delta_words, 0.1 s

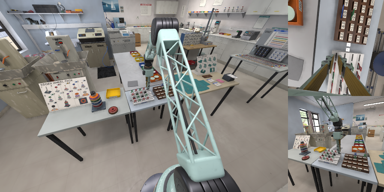R 46 677 969, 1 100 0, 33 0 -95, 18. Camera 786, 0 65 76, 100 0 0

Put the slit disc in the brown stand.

R down 2 tipaway 0
